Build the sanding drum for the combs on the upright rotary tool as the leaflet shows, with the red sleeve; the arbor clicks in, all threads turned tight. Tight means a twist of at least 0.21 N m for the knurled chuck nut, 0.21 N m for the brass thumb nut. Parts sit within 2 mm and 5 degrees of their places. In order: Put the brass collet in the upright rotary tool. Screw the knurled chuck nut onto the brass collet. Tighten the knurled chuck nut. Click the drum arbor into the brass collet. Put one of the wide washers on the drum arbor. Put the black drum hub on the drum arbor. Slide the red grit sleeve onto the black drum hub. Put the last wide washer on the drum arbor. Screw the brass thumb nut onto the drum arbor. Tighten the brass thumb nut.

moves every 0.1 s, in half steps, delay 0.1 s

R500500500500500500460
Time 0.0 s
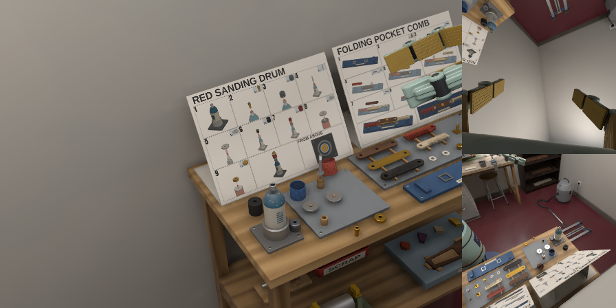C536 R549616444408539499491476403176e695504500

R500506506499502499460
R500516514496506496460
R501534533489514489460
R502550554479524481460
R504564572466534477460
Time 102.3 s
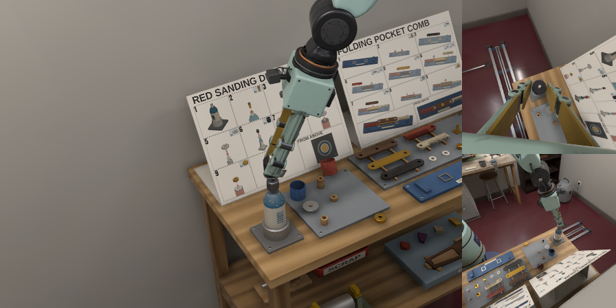C536 R503696509463593501504500600050e611527505

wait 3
R506490500501500501500
R513476502501500504500
R527454510500504508500
R538442524497508511500
R550446549497514511500
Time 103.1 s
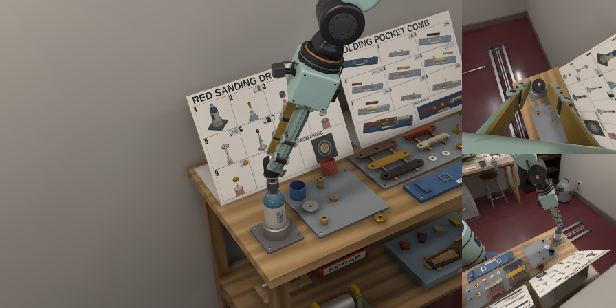C536 R507690510459591502506500600050e620522505

R559464568497518511504
R559492585497522508500
R554514592497524506500
R547534597496526504500
R546546598496526504500
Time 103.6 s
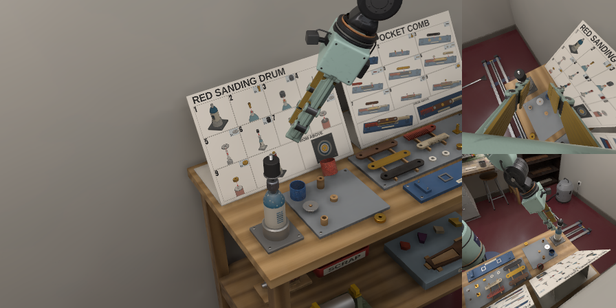C536 R520686528451587507523505597054e631517512

R544554602496526504500
R542560602496524504500
R539566597494526503500
R537568589496526501500
R535574584496526501500
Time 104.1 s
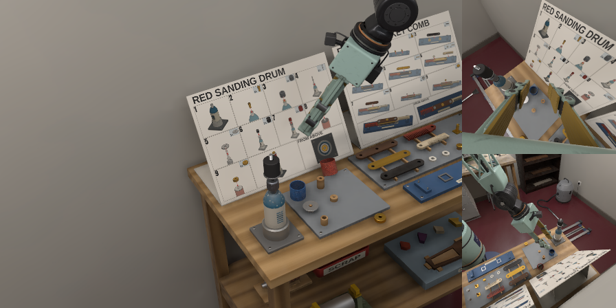C536 R531700551450585513543512589054e622523526

R533580577497524500500
R532584567496522499500
R528586557496518496500
R524578538496514496500
R518566521499510496500
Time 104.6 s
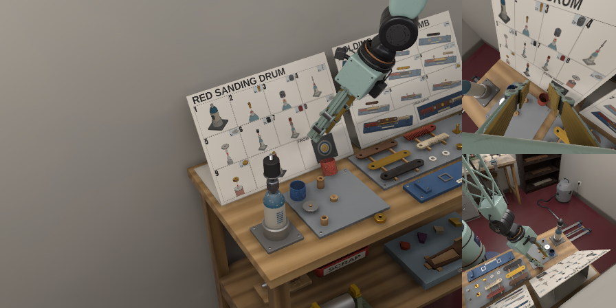C536 R539720568453587516558517580054e608535541

R513546504499506496500
R509530497
R503514497
hold
hold
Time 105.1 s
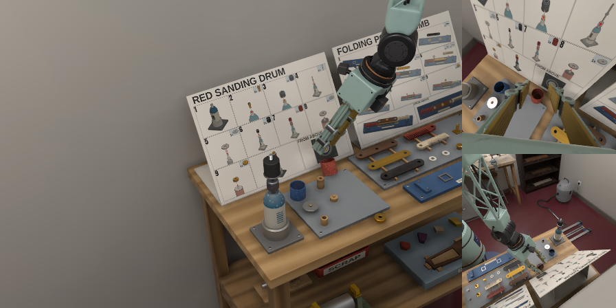C536 R541729569455588517561517577054e602540544

hold
hold
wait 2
R503510497
R504522493
R507534487
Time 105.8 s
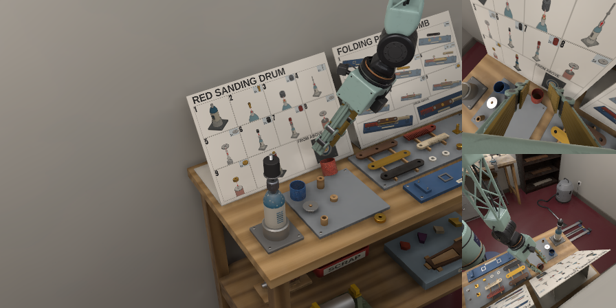C536 R541731569455588517561517577054e601541544

R507540485
R510546482499500501500
R509546483
R507536487
R503522492
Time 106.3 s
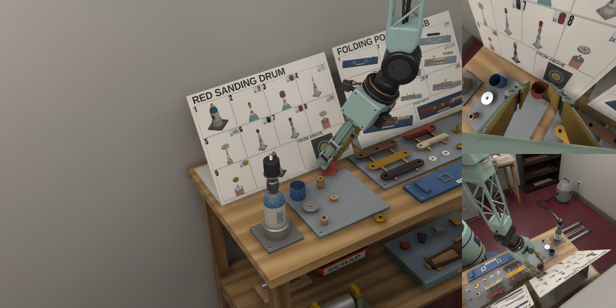C536 R543741565454587517561517577054e591550546

R501510496500500500500
R501502499
R501500499
R500500500500500500481
hold
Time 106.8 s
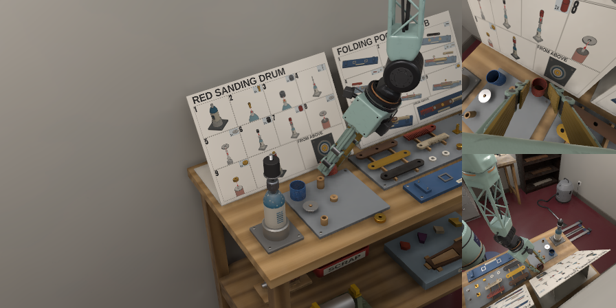C536 R544743564454587517561517577054e590552547

R500500500
hold
hold
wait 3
R499488504
R494472508501500501500
